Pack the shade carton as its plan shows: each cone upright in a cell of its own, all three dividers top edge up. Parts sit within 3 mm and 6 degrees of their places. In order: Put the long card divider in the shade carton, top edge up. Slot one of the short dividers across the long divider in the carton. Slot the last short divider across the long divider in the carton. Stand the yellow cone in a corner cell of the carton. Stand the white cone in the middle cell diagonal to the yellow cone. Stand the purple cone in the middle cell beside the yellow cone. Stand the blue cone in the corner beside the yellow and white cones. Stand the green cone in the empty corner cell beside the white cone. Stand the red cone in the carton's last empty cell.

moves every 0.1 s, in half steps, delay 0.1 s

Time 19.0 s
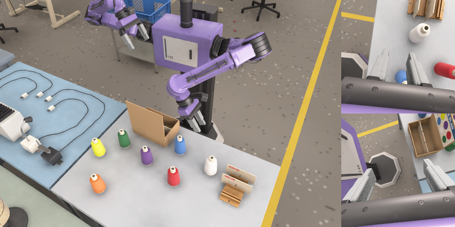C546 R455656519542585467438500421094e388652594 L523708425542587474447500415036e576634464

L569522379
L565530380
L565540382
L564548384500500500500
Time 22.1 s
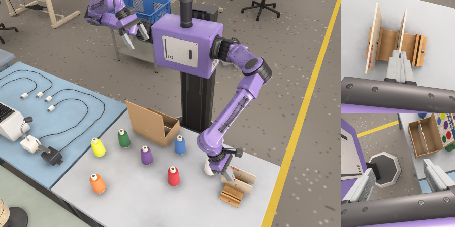C546 R455656519542585467438500421094e388652594 L547734382542587474448500414002e576654455

L499414506500512500500
L494390519500522500500
L491380539500530500500
L484388566500536500500
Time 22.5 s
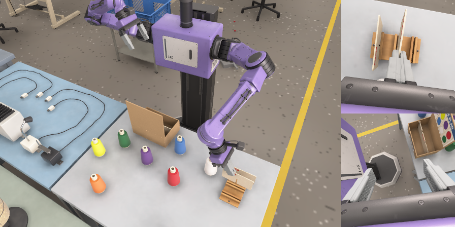C546 R455656519542585468438500421094e388652594 L547720384540587471441500419002e582646459

L475404589500540500500e565440555
L465428610500542498500
L459446621500542498500
L450464627502544498500
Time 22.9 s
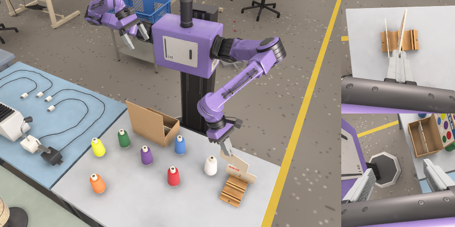C546 R455656519542585468438500421094e388652594 L543704399532587461424499435002e593637468

L444474628502546500500
L435484628502548500500
L428488625502548500500
L420494622502548498500
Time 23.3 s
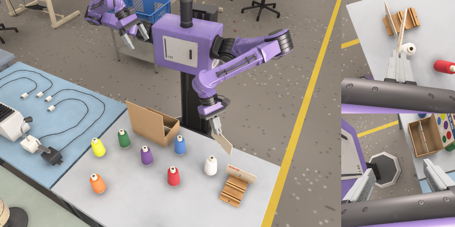C546 R455656519542585468438500421094e388652594 L533700420521586454410499457002e599635474

L415496618502548498500
L407500615500550500500
L402504610502550500500
L395506605502550500500
